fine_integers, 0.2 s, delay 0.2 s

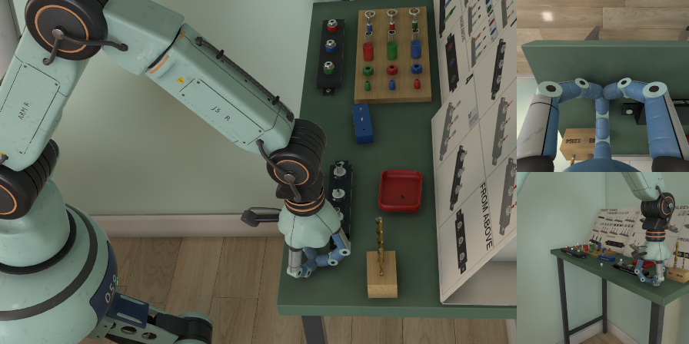R 441 -63 0, 1 0 -100, 53 85 1, 1, tips 0 -9 132, 7 5 132, -7 4 132. Camera 552 -797 958, -16 70 -70, 99 8 -15
44062,-6270,-5,8690,30146,95,121,0,-866,13207,743,508,13223,-734,354,13184

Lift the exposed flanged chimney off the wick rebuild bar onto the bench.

44061,-6270,-5,8691,30152,90,1075,0,-1439,13250,1190,824,13271,-1173,621,13255
